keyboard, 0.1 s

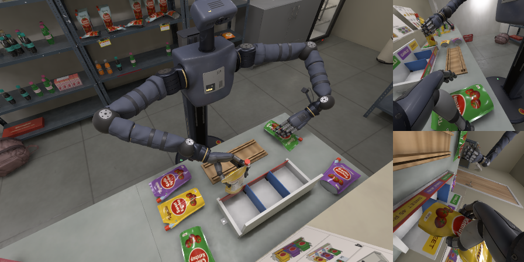R 118 663 335, 50 38 -78, 84 -1 54, 53, tips 22 13 125, 21 82 125, 4 79 126, -11 82 122, -28 99 105. L 429 763 690, -33 90 30, 77 8 63, 96, tips 16 19 119, 21 -113 120, 4 -114 121, -12 -114 117, -28 -111 97. Base. Camera 1658, -4 75 66, 100 5 0

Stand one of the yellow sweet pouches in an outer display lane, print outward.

R> x15
